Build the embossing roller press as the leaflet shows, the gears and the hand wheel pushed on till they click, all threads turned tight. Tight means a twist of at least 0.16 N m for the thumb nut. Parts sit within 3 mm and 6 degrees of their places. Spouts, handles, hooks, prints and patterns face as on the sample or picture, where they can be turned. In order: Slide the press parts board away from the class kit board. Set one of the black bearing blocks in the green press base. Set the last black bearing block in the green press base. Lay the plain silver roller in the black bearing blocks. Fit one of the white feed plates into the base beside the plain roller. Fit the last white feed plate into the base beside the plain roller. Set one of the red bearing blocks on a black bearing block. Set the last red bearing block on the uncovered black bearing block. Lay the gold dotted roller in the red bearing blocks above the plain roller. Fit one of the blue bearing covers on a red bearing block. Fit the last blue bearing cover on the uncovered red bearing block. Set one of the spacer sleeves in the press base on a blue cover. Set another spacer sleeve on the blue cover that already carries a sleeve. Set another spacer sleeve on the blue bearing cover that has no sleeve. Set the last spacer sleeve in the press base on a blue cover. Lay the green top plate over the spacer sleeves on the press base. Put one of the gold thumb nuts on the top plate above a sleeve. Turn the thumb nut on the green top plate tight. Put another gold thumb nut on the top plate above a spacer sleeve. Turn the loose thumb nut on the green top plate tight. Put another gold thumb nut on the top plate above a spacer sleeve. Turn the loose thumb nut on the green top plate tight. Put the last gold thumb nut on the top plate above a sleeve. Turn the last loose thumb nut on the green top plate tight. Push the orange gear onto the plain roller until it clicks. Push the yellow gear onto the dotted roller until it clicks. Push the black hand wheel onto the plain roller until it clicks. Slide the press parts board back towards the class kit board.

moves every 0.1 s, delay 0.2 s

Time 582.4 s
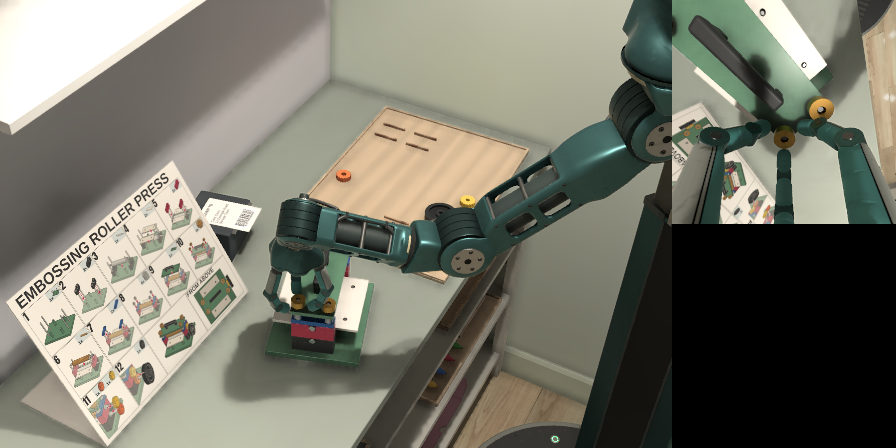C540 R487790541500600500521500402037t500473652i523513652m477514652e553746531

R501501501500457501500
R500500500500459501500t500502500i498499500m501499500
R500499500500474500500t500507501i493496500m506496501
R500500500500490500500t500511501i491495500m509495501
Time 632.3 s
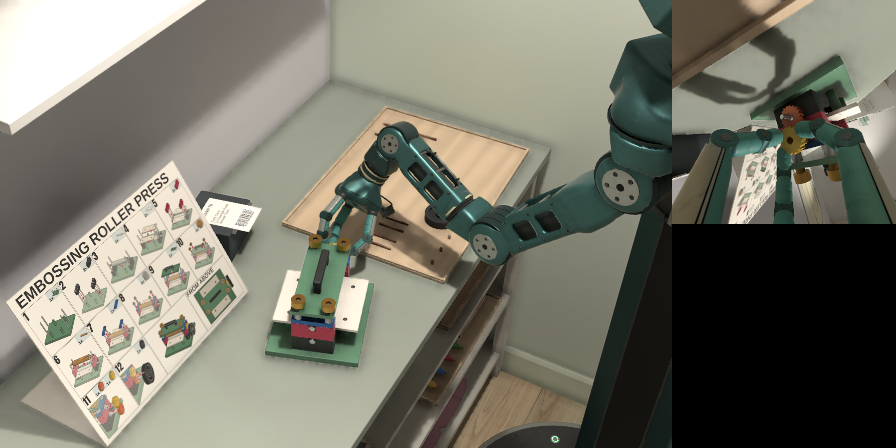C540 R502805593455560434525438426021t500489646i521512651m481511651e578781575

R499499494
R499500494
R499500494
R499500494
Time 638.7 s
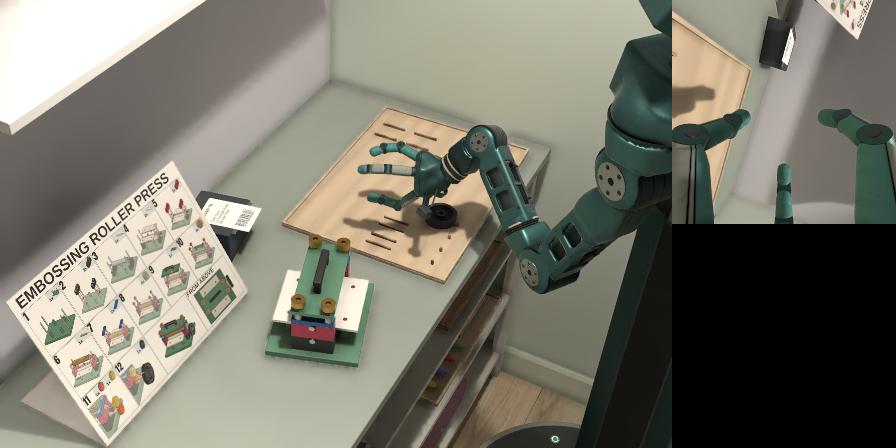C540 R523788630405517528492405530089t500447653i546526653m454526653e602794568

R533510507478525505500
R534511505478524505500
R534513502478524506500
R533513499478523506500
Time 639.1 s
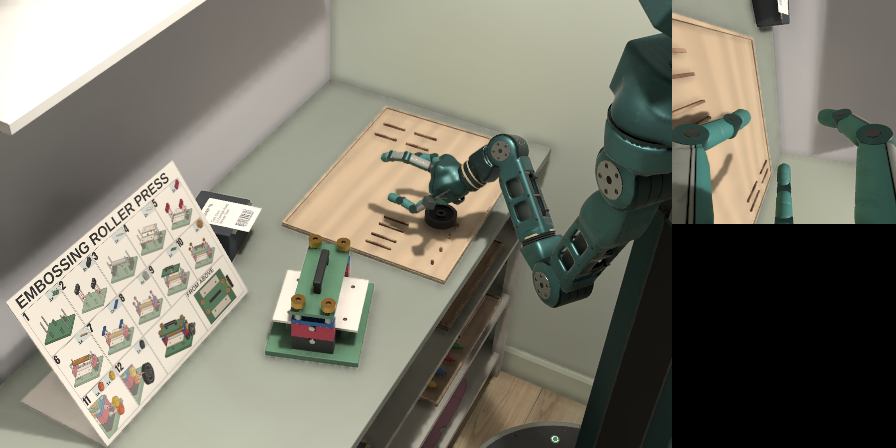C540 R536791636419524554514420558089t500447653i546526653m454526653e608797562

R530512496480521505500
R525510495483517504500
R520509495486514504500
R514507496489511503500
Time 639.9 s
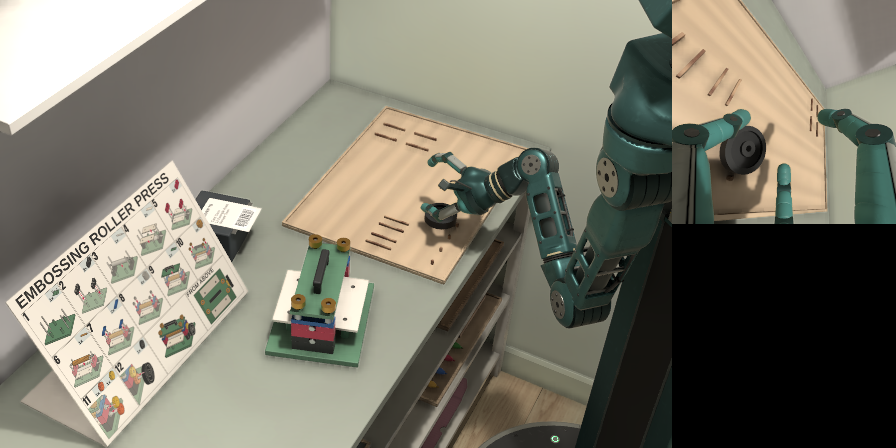C540 R557800635446547570554456571089t500447653i546526653m454526653e614800553

R500502500
R500513500
R500525501
R500529501
R501525500t500503500i498499500m502499500
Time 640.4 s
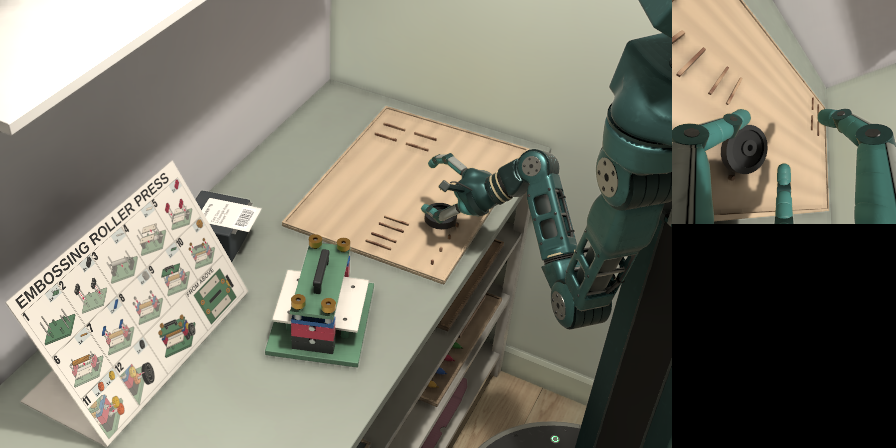C540 R557802635446547570554456571089t500447653i546526653m454526653e614800552

R501516499t500508500i493496500m507496500
R501508499t500501500i499499500m501499500
Rt500506499i492495499m508495499
R500500499t500513497i483490496m517490496
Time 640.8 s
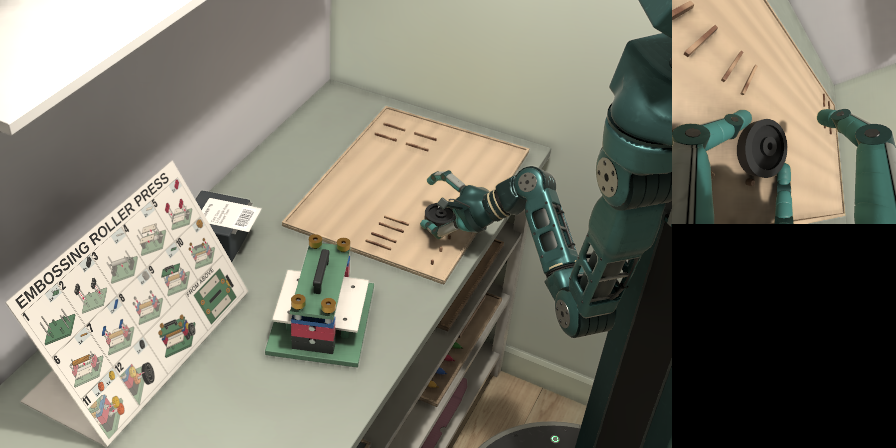C540 R557812635446547570554456571087t500449653i545526653m455526653e615800547

R500497499t500522495i474485492m527485492
R500493500i479488493
R500489500t500524494i485491495m527484491
R500487500t500523495i494497499m527484492
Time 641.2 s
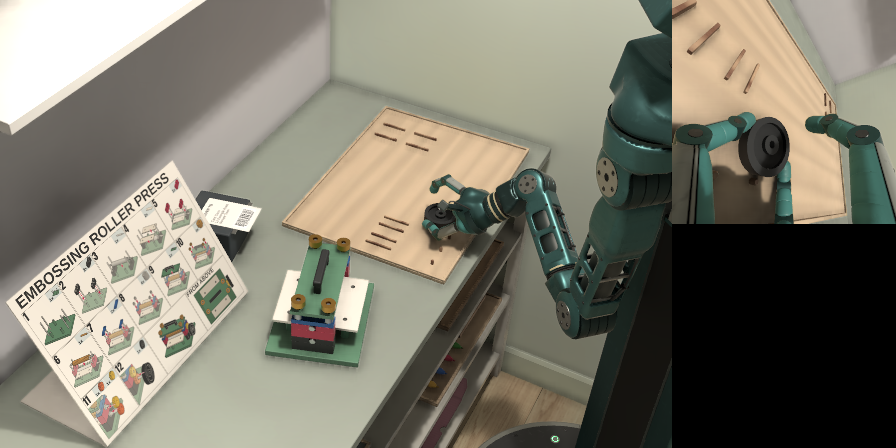C540 R558813634446547570554456571065t500454652i528516649m461523652e615800547

R500486500t500521496i501500502m524486494
R500486500t500516497i507504504m520488496
R500491500t500512498i511506504m515491497
Rt500509499i512507504m512493498
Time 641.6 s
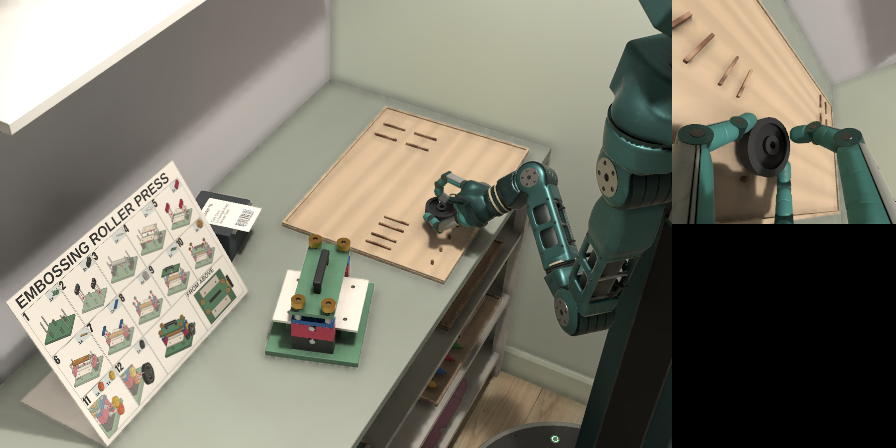C540 R558808635446547570554456571055t500456652i515509645m460523652e615800549

Rt500507499i511506503m510494499
Rt500509499i505503502m511493499
R499498500t500513498i497498499m517491497
R497487500498500501500t500519496i488493496m524486493
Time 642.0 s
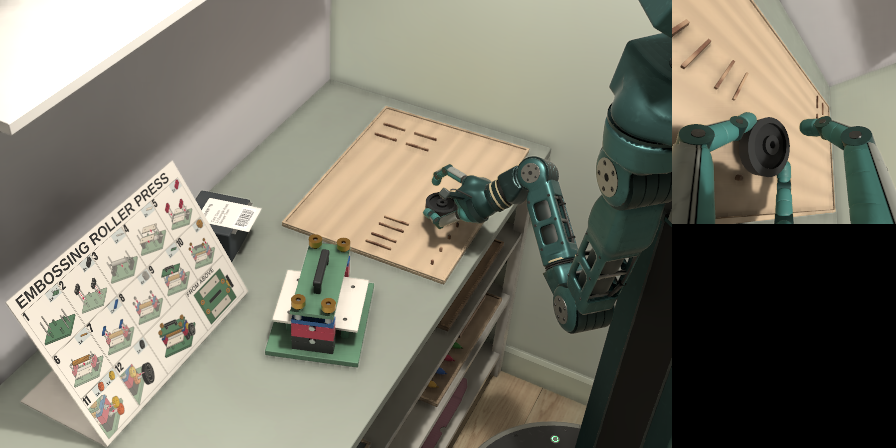C540 R558805635446547570554456571066t500455653i527516650m460523652e614800550

R491477500495500503500t500520495i487493495m526485492
R476483499486500507500t500518496i494496498m523487494
R460497496476499511500t500514497i503502501m518490496
R451506492469498512500t500510498i509505503m514492497
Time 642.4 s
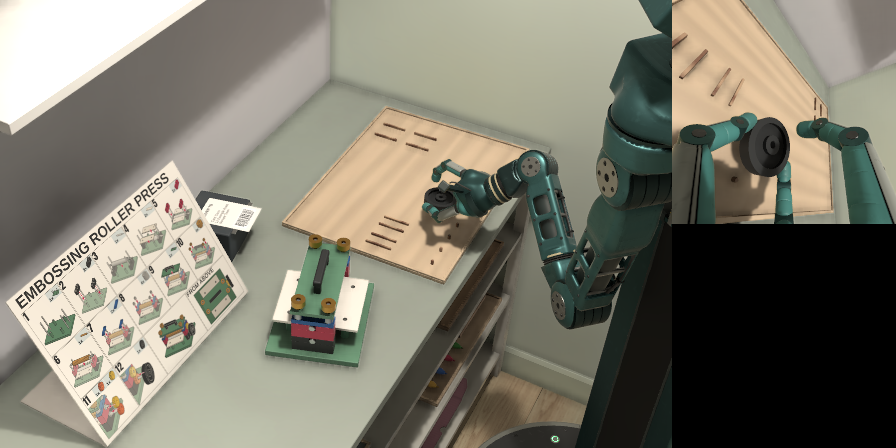C540 R556801634446548569555459573059t500456653i520512648m460523653e613799553

R451510487467498511500t500508498i511506503m511494498
R453510483466498510500t500506499i510506503m509495499
R455508479465498508500t500509498i505503501m511494498
R457505476465498506500t500514497i496498498m517491496
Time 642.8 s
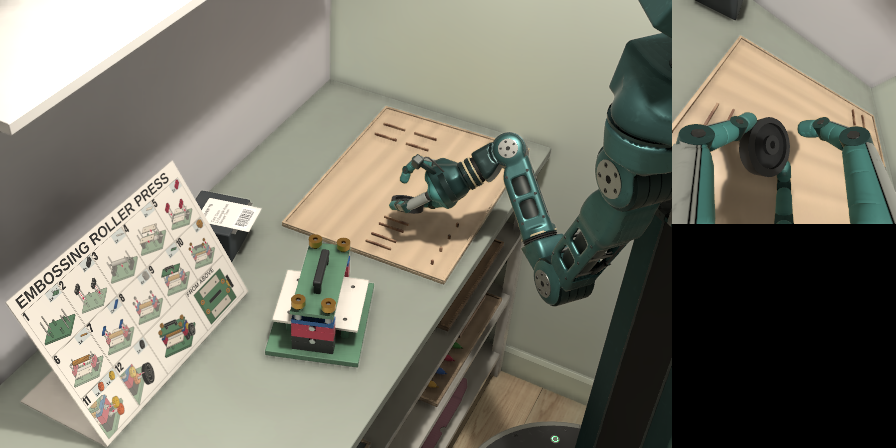C540 R540801631438561549557493582062t500455653i524514649m460523653e607796565

R459504474465498505500t500520496i486492495m526486493
R462501473465498504500t500523495i483490494m529484491
R465498472466498502500t500522495i489494496m528484491
R470496474470498501500t500517496i500500501m523487494
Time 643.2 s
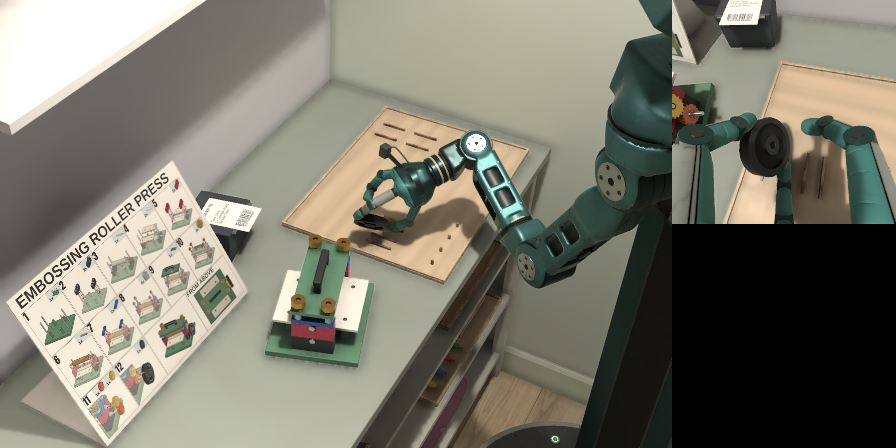C540 R519805619430571508553544572063t500456652i525514649m460523653e599791572

R476496477474498500500t500512497i509505504m518490496
R482495482479498500500t500509498i513507505m514493497
R486495486484498499500t500507499i512507504m511495498
R492497492491499500500t500506499i509505502m510496498
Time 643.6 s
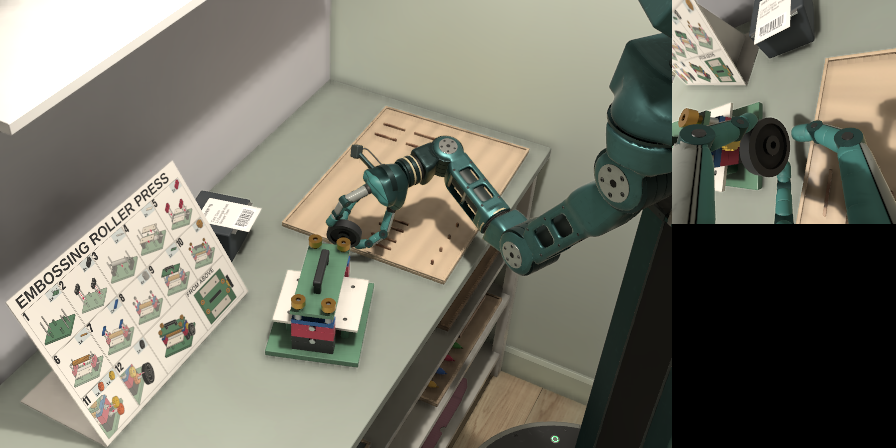C540 R506804607430567474552571547058t500456652i518510647m460523653e592787576

R498499497497500500500t500509499i503502501m513494498
Rt500514497i495497498m519491496
Rt500520495i486492494m526486492
Rt500522495i485491494m528485491
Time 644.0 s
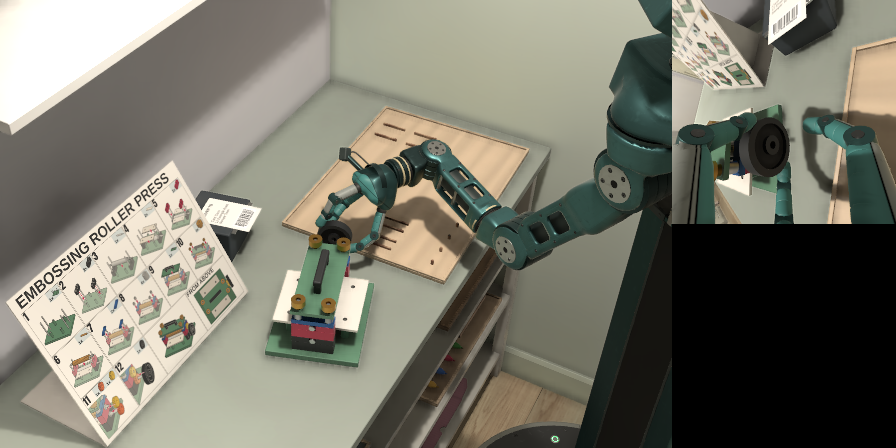C540 R503802603432563463552578536067t500455652i530517651m460523653e590786577

Rt500519495i492495497m526487492
R500507500t500515497i503502502m520490495
R500520499t500511498i510506504m516492497
R500526497t500508499i513507505m513494498
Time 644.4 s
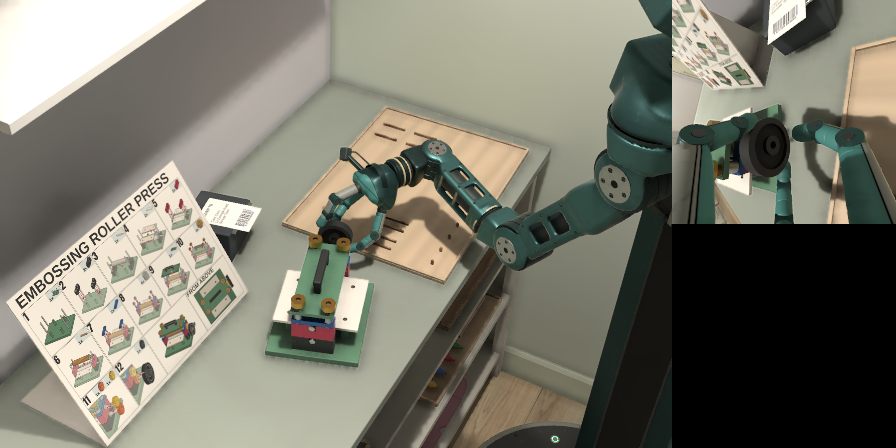C540 R503802603432563463552577537056t500456652i517510646m460523652e590786577

R499524494t500507499i511506503m510496499
R499516494501500500500i506503502m511495499
R500507496t500511498i498499499m516493497
Rt500517496i490494496m523489494
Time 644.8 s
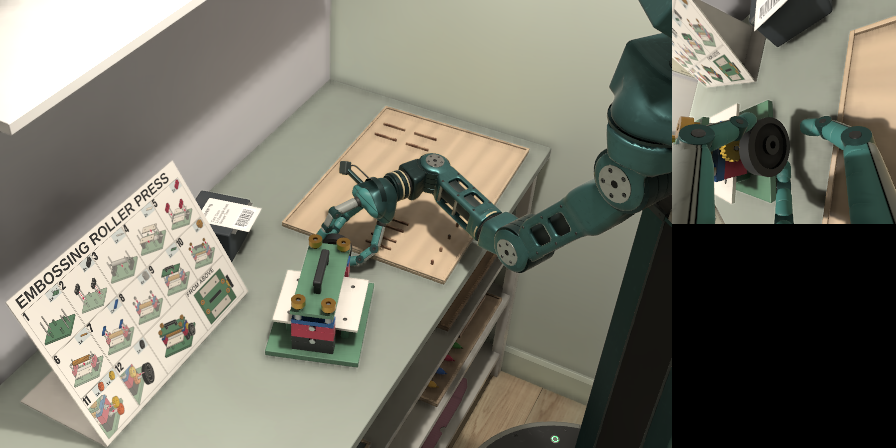C540 R503811602431563463552577537066t500455653i528516651m460523653e590787576

R500500500t500520495i486492495m527486492
Ri491495497m526487493
Rt500516497i499499500m522489495
R500499499t500511498i508505503m516493497
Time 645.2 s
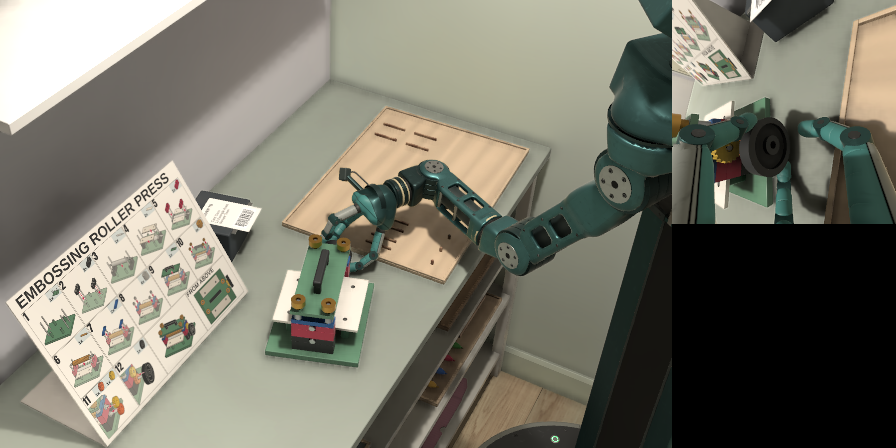C540 R503813601431563464552577537062t500456652i524514649m460523652e590787575

R500499496499499500500t500508499i511507504m513495498
R500499494t500506499i511507503m510496498
R499499494m510497499
R499500495t500511498i499500499m515494497
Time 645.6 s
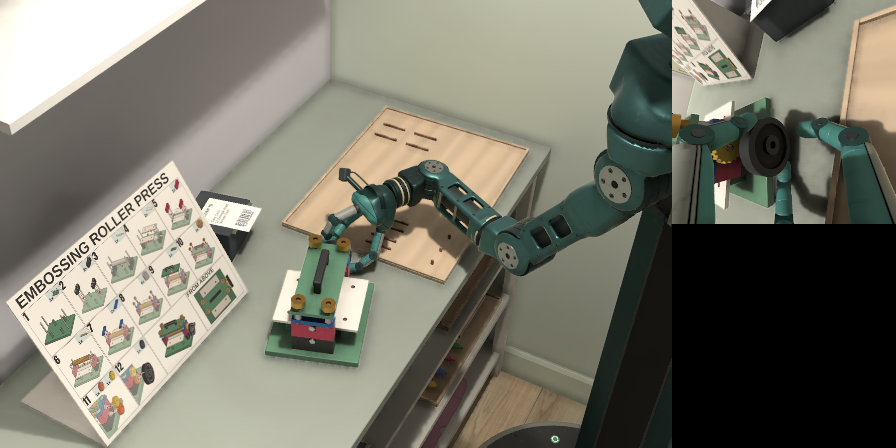C540 R502813600432563463551577537063t500455652i524514650m460523653e590787575

R499500495t500517497i490495497m522490495
R499500494t500522494i483490494m529486491
R499499494t500522494m530485491
R499499494t500519495i496497498m526488493
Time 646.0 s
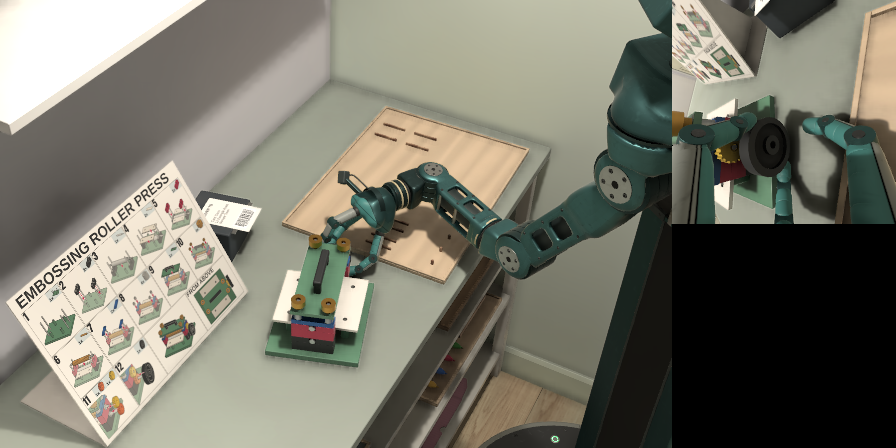C540 R502813598432563463551577537065t500455653i527516650m460523652e591788573

R499500494t500513497i507504503m520491496
R499500494t500510498i512507505m516494497
R499500495t500507499i513507505m513496498
R499500494t500506499i510506503m511497499
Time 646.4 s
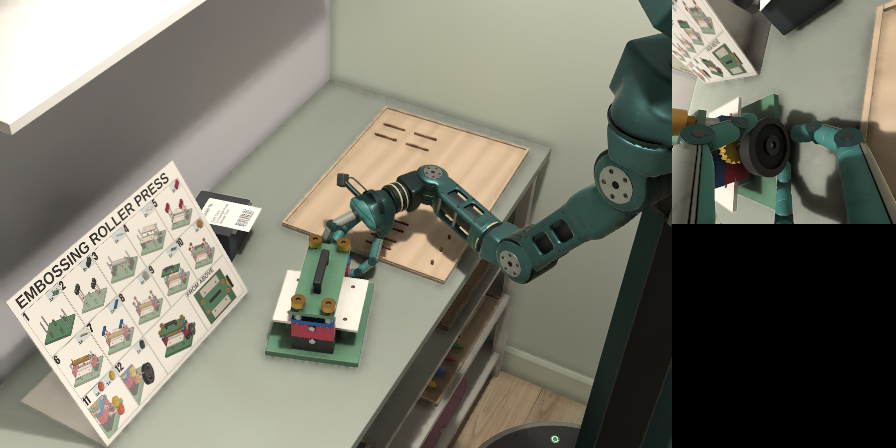C540 R502813595432563463551577537057t500456652i517510646m460523652e591789571

R499500492t500508499i505503501m512496498
R499500492t500511498i497498499m517494497
R500500499500500500500t500517496i489494496m523490494
Rt500519496i487492495m526488493
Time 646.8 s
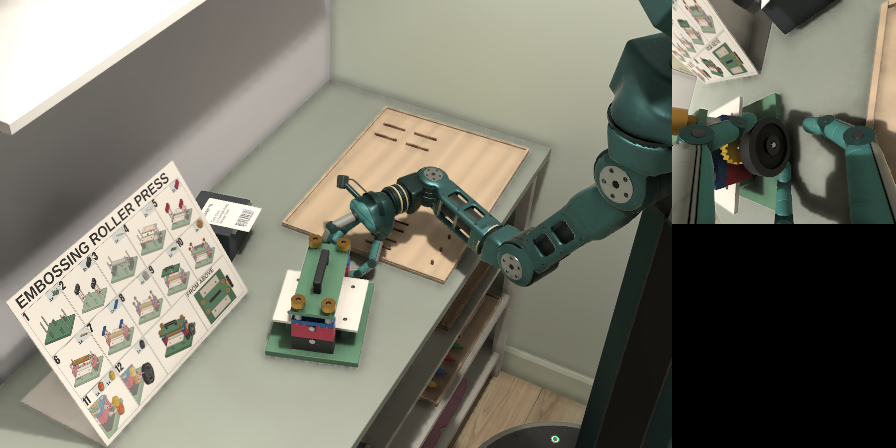C540 R502813594432563464552577537067t500455652i530517651m460523652e592790570

Rm526488493
Ri496498498m526489493
Ri499500500m526489493
Rm526489494
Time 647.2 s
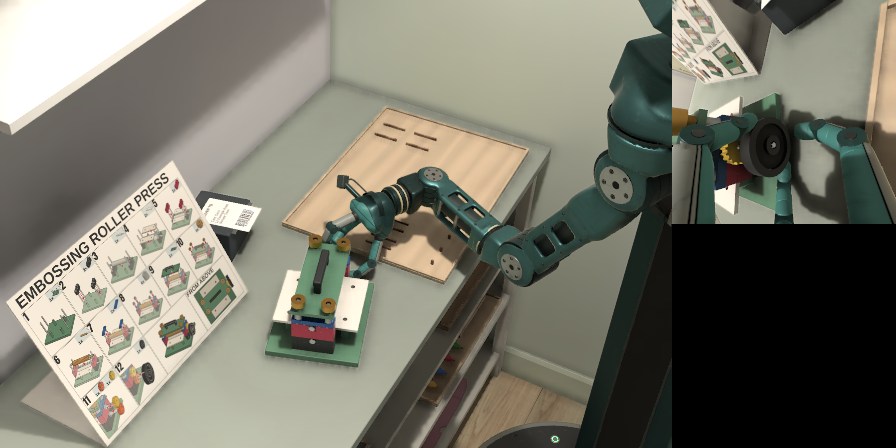C540 R502813595431563464552577537057t500456652i518511647m460523652e591790570

Rt500517496i502501501m524490494
R500500499t500511498i508505503m517494497
R500500501t500508499i512507504m513496498
R501500502t500506499i512507504m511498499
R501500503m511498499
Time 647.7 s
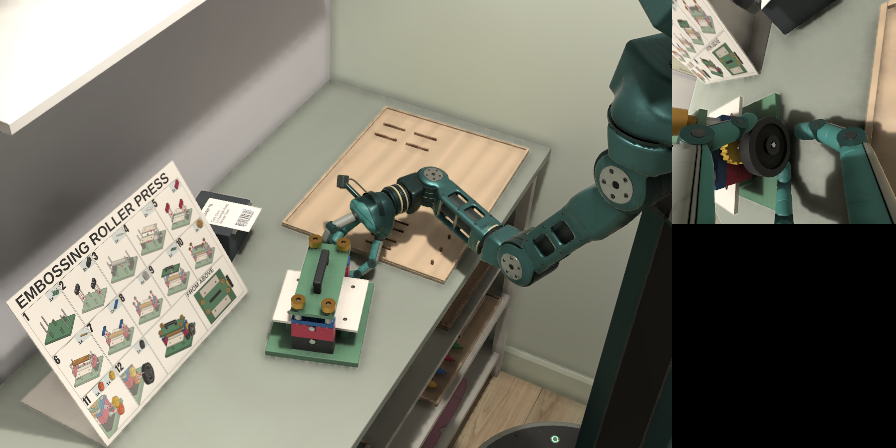C540 R502813595432563463551577537060t500456652i522512648m460523652e591790570

Rt500511498i499499500m516495497
Rt500517496i490494496m523491494
Rt500523494i483490493m530487491
Rt500521495i488493495m528488492
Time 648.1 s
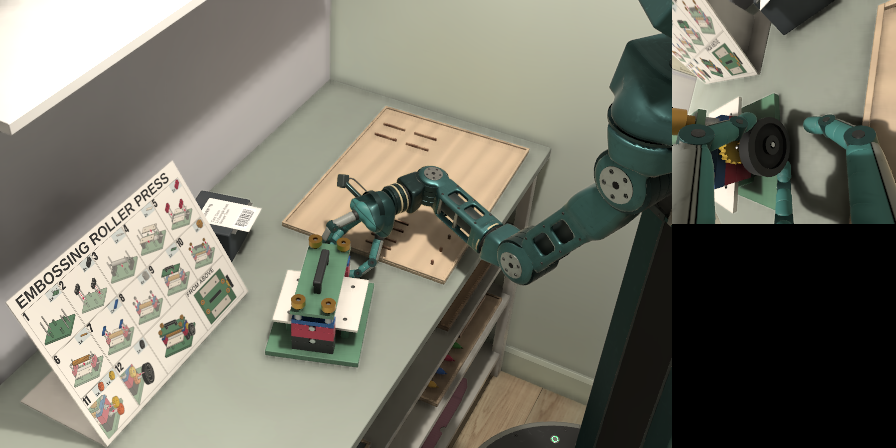C540 R502813595432563463551577537067t500455653i529517651m460523652e591789571

Rt500518496i497498499m524490494
R500500500t500513498i508504504m519493497
R500500498t500510498i510506504m514496498
R499500497t500504500i502501501m507498500
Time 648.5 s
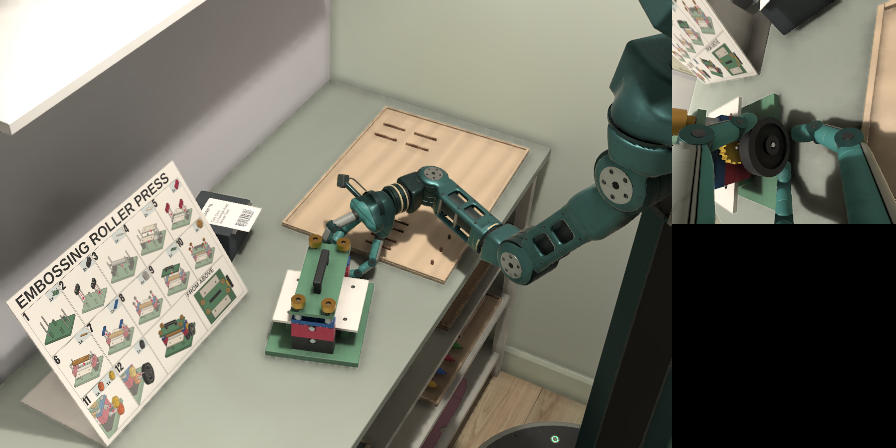C540 R502813595432563463551577537056t500456652i517510646m460523652e591789571

Rt500501500i494497497m501500500
Rt500499500i494496497m499500500
Rt500499500i497498498
Rt500498499i500500499m499501499
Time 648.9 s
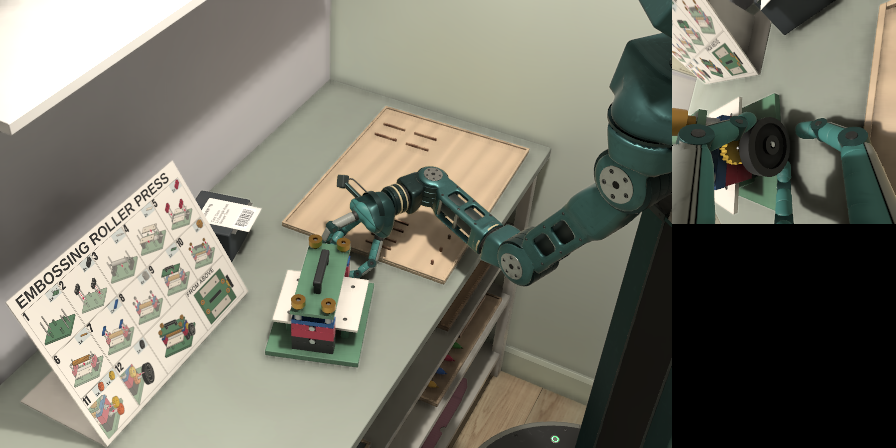C540 R502813595432563464552577537061t500454653i519511647m459524653e591790571

Rt500497500i503502500m497502500
Rt500492500i516509504m493504500
Ri522513505
Rt500497500i520512505m495503500
R500500499t500502500i513508503m495503500
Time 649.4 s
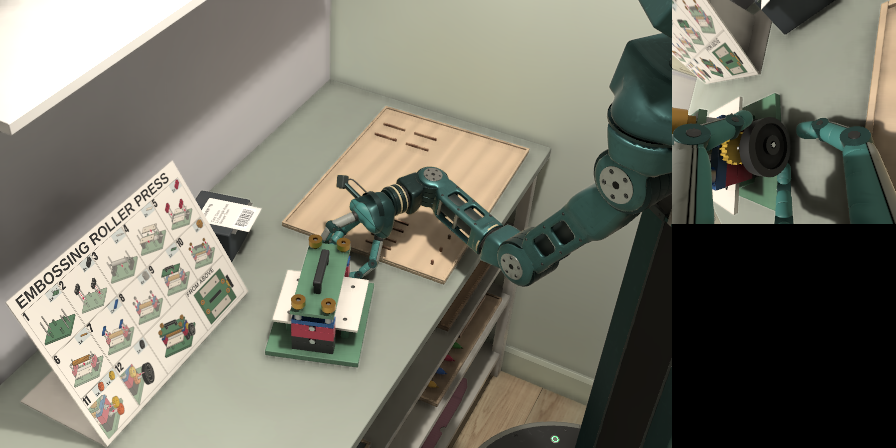C540 R501813595432563463551577537072t500448653i526515649m456525652e591790571

Rt500503500
Ri503502500m495503500
Ri502501500
Rm494503500
Rt500499500i502501500m493504500
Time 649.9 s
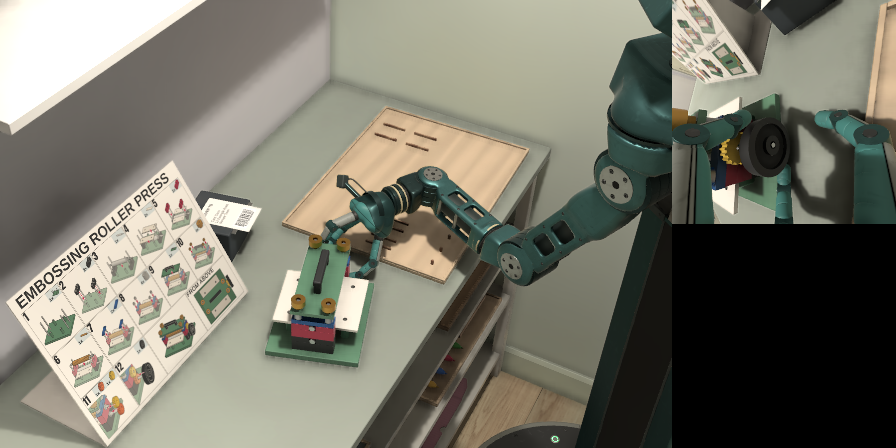C540 R501813595432563464551577537086t500449653i544525652m454526652e591790571

R502496508t500493500i507504500m487508499
R505491521t500488500i511506500m480511499
R505481529503500501500m487507499
R504472528507500502500m499501500
R503476528517501503500m506496501
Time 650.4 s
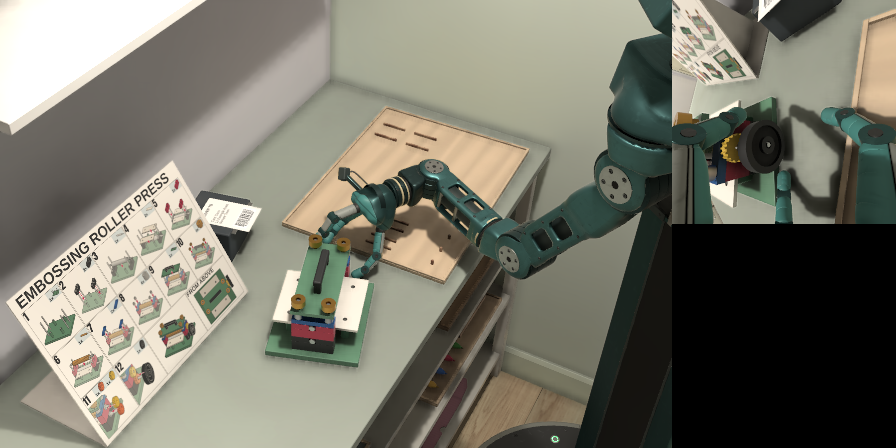C540 R502811599432563463551577537104t500442653i549528653m443533652e591788574

R503489529527502505500m507496501
R503497529533501507500
R503498529534500507500
R504496529534500506500
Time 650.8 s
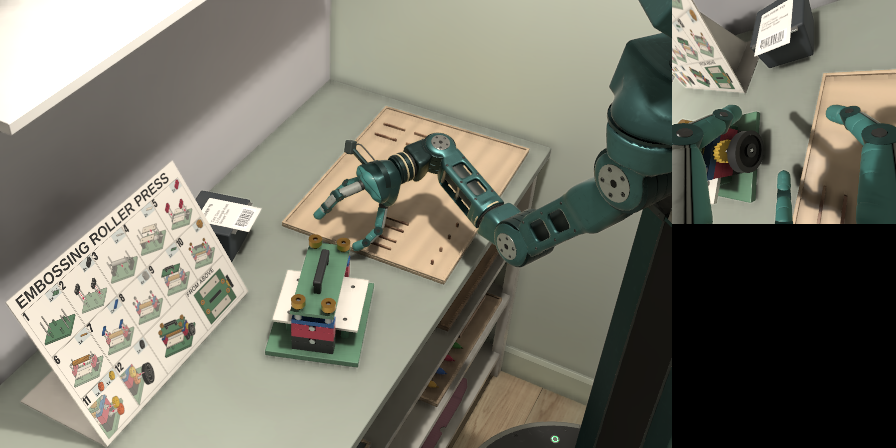C540 R503803613427566483547567557111t500437653i554531652m444533653e590785578

R505494528534499505500
R506491526534498505500
R506489524534497504500
R507488521535496503500
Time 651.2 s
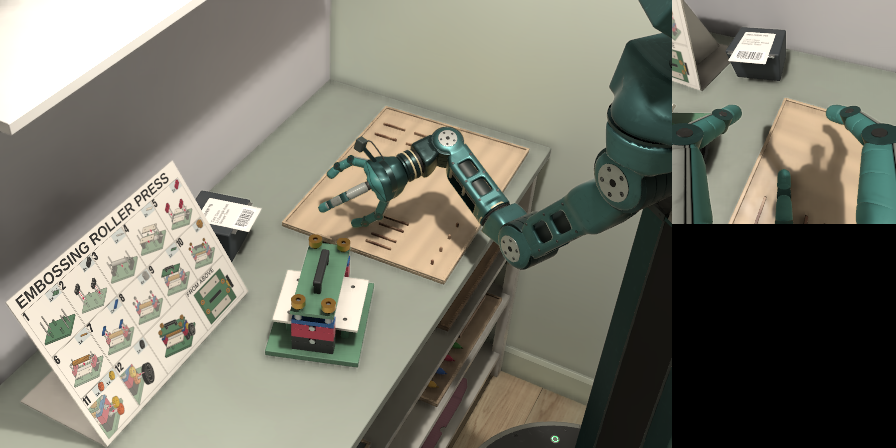C540 R505801624421561511542540581110t500437653i555531652m445532653e592786578

R507486519535496503500
R507485516534495502500
R507485514534494501500
R507485511534492500500
